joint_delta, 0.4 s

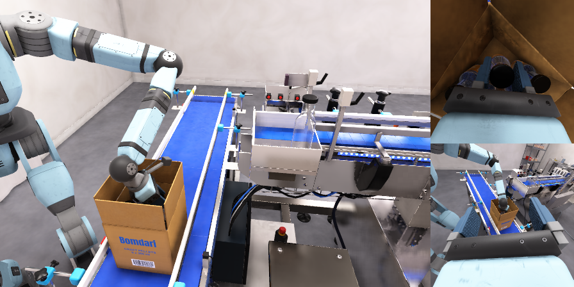R joints 46 15 -23 103 -69 78 -62, 541 -49 1233, -27 96 -7, 89 28 36, 94. L joints 65 56 -102 104 -136 84 137, 512 427 788, 12 48 -87, 97 -26 -1, 40. Torso joints 323. Camera 1116 199 1397, -68 50 -54, 60 80 -1

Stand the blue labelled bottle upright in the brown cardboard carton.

R500499500499500500499500 L478485498472486478505461
